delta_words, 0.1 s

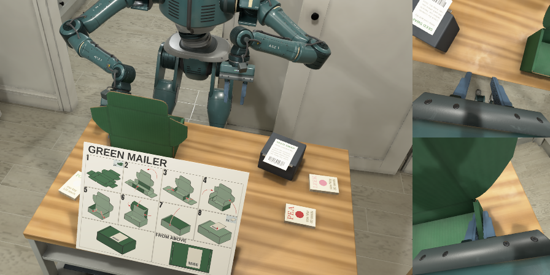R -257 979 991, -14 77 -62, -98 -1 20, 9. L 141 875 1080, -4 94 -35, -98 3 18, 44. Base. Camera 1895, 4 70 71, 100 -5 0

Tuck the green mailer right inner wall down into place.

R right 1 down 3 near 1 tipaway 0 close 3 L right 0 B500500500
